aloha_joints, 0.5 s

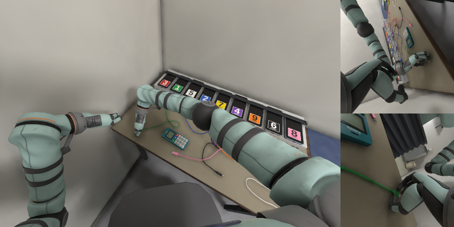R joints 77 4 -70 39 139 -97 -98, 460 94 761, 7 26 -96, -95 30 1, 8, tips 15 25 90, 14 56 91, 5 36 62. L joints 19 20 3 137 84 -108 -36, 439 169 934, 71 0 -70, 0 100 0, 17, tips 14 -19 91, 14 -61 91, 5 -36 63. Torso joints 217. Base. Head -9 46. Camera 151 -10 1329, 57 -10 -82, -15 -99 2
[0.328, 0.349, 0.050, 2.399, 1.471, -1.894, -0.635, 0.21, 0.014, -0.019, 0.091, 0.014, -0.061, 0.091, 0.005, -0.036, 0.063, 1.342, 0.074, -1.220, 0.682, 2.421, -1.685, -1.703, 0.10, 0.015, 0.025, 0.090, 0.014, 0.056, 0.091, 0.005, 0.036, 0.062, 0.217, 0.000, 0.000, 0.000, -0.149, 0.798]

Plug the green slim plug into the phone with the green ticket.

[0.330, 0.349, 0.050, 2.396, 1.471, -1.894, -0.634, 0.21, 0.014, -0.019, 0.090, 0.014, -0.060, 0.091, 0.005, -0.036, 0.063, 1.341, 0.069, -1.220, 0.665, 2.418, -1.686, -1.714, 0.04, 0.015, 0.028, 0.090, 0.015, 0.051, 0.092, 0.005, 0.037, 0.062, 0.217, 0.000, 0.000, 0.000, -0.149, 0.798]
